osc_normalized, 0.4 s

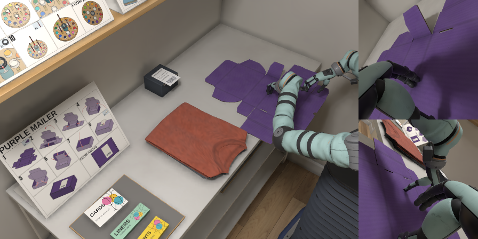R 419 -205 73, 19 19 -96, 60 76 26, 49, tips 13 9 105, 17 70 105, 4 70 105. L 537 -98 14, 1 0 -100, -89 46 -1, 69, tips 12 1 105, 18 -81 106, 3 -81 105. Base. Camera -23 1058 1140, 49 -48 -72, -70 -71 0

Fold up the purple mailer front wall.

[-0.322, 0.099, -0.192, 0.324, -0.264, -0.145, -0.24, 0.000, 0.000, 0.000, 0.000, 0.000, 0.000, 0.000, 0.000, 0.000, 0.002, 0.002, -0.002, 0.000, 0.000, 0.000, -0.76, 0.000, 0.010, -0.006, 0.000, 0.000, 0.000, 0.002, -0.011, 0.002, 0.000, 0.000, 0.000]
